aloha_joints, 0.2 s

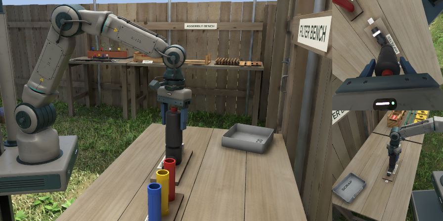R joints 28 23 12 92 -4 66 -57, 546 -168 158, 0 1 -100, -66 75 1, 70. Torso joints 426. Camera 381 -1138 479, 14 95 -27, 99 -14 0
[0.497, 0.401, 0.212, 1.606, -0.077, 1.146, -0.988, 0.64, 0.426]

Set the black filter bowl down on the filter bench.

[0.425, 0.398, 0.116, 1.604, -0.036, 1.147, -0.541, 0.64, 0.426]
